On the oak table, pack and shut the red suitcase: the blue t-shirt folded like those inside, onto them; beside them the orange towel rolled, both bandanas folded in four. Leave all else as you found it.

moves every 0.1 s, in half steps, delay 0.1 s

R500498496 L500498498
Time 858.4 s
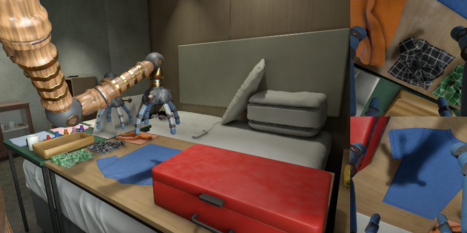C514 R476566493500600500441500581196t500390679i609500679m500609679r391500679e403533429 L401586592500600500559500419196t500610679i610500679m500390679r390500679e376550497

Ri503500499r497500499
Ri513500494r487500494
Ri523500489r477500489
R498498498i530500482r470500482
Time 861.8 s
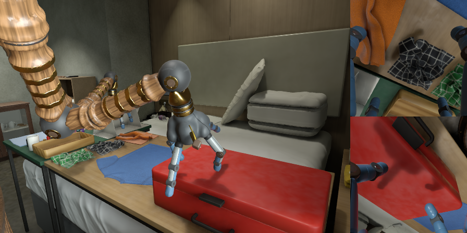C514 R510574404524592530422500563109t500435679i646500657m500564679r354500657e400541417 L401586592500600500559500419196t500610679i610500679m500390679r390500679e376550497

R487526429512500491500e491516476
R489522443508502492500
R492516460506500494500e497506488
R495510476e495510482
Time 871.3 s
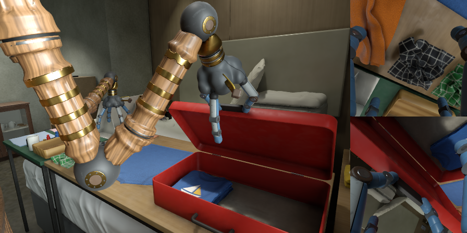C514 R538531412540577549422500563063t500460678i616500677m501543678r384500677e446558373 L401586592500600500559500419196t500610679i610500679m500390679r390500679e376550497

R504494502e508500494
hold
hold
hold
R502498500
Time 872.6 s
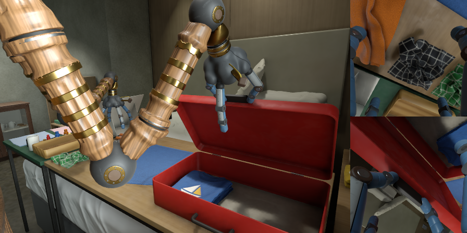C514 R544525419540577549422500563063t500460678i616500677m500543678r384500677e457555372 L401586592500600500559500419196t500610679i610500679m500390679r390500679e376550497

R523482525e532488507
R523482525
R523484527
R523484527
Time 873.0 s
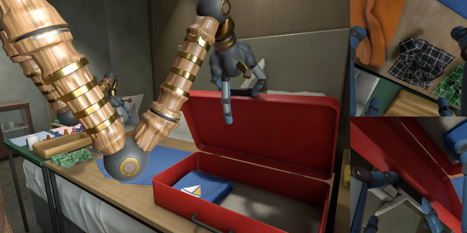C514 R549521426540577549422500563063t500460678i616500677m500543678r384500677e465552375 L401586592500600500559500419196t500610679i610500679m500390679r390500679e376550497

R523486527
R523486527
R523488527
R525488527
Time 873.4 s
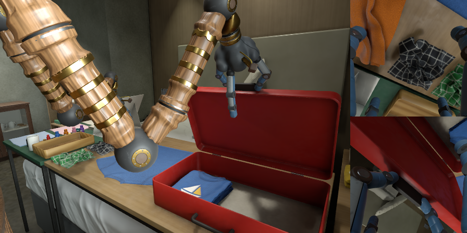C514 R554518432540577550422500563063t500460678i616500677m500543678r384500677e470549379 L401586592500600500559500419196t500610679i610500679m500390679r390500679e376550497

R525490529
R525492529
R523492527500500500500
R523494527
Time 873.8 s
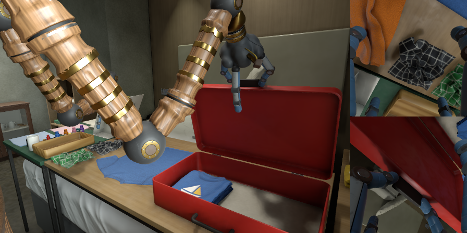C514 R560515439540577549422500563063t500460678i616500677m499543678r384500677e475545383 L401586592500600500559500419196t500610679i610500679m500390679r390500679e376550497

R525494529
R525496529
R525496529
R523498527
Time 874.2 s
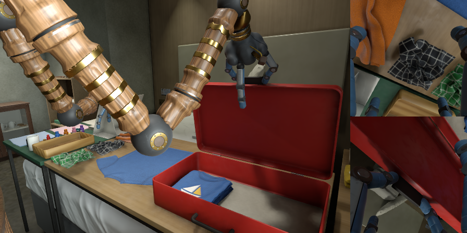C514 R566514446540577549422500563063t500460678i616500677m499543678r384500677e479542387 L401586592500600500559500419196t500610679i610500679m500390679r390500679e376550497

R523498527
R521500525500500500500
R521500525
R517500521
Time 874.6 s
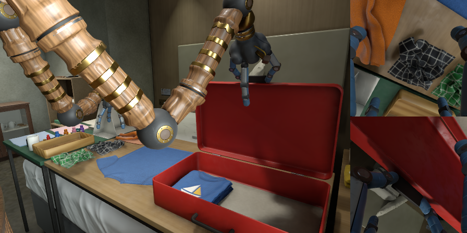C514 R571514452540578549422501562063t500460678i616500677m499543678r384500677e482539389 L401586592500600500559500419196t500610679i610500679m500390679r390500679e375550497

R513500515m500462481
R508500508
R504500506
R502500502
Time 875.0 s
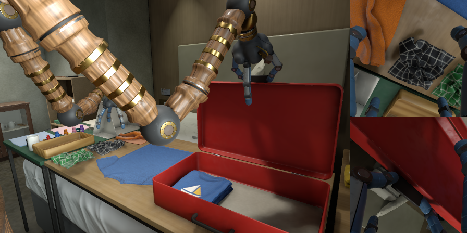C514 R573514455540578549422501563063t500460678i616500677m499543678r384500677e483537391 L401586592500600500559500419196t500610679i610500679m500390679r390500679e375550497

hold
hold
hold
R502500502500502502500
R504500504m501462482
